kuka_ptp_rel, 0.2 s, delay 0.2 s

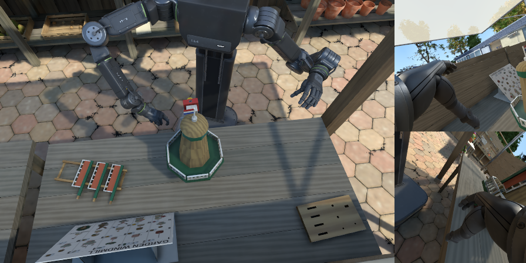R joints 83 52 -130 101 -44 28 88, 387 -176 71, 0 6 -100, -11 99 6, 67, tips 13 -1 105, 20 79 105, 6 79 105, -8 34 55, -18 32 50. L joints -21 38 60 136 89 -59 7, 382 372 432, 60 -45 -66, -76 -7 -64, 81, tips 13 24 95, 18 -103 96, 4 -104 97, -11 -104 94, -24 -101 75. Torso joints 768. Base. Camera 981 168 1123, -49 -12 -87, -26 97 1

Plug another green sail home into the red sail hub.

R: GRIP(67.2)
L: PTP_REL {A1 -0.01, A2 -0.03, A3 0.05, A4 0.03, A5 0.03, A6 -0.02, A7 -0.01}
SET_base({forward 45.5, left -43.9, turn_left -0.09})
